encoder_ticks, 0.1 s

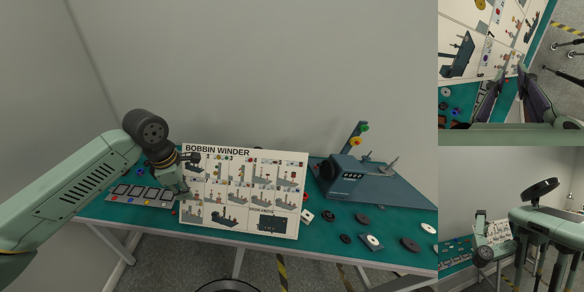R joints -101 95 60 129 64 98 36, 521 162 171, 15 -15 -98, -93 -34 -9, 24. Torso joints 610. Base. Camera 243 12 556, 80 11 -58, 14 -99 0
901,3127,2727,3517,2774,3162,2457,24,610,0,0,2048

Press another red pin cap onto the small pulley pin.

892,3156,2830,3495,2841,3148,2539,24,610,0,0,2048
